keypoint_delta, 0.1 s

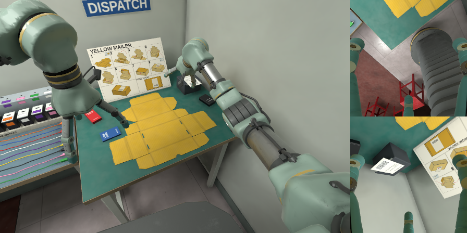R 37 418 736, -14 73 67, -64 -58 50, 142, tips 0 -82 147, 71 41 147, -71 41 147. L -212 330 287, 0 100 0, 95 0 31, 142, tips 0 82 147, 71 -41 147, -71 -41 147. Base. Head -18 44. Camera 1430, 0 70 72, 100 0 0

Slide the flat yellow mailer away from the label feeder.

R545530497485512446516532496t500500500i500500500m500500500 L500500500 B500500500
